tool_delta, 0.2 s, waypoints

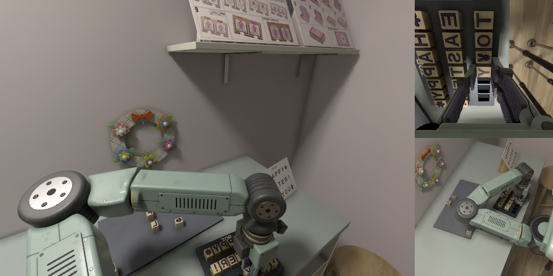R 107 489 262, 0 100 0, 41 0 -91, 23. Base. Camera 531, 0 42 91, 100 0 0

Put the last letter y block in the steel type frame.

R500500500500500500477 B500500500
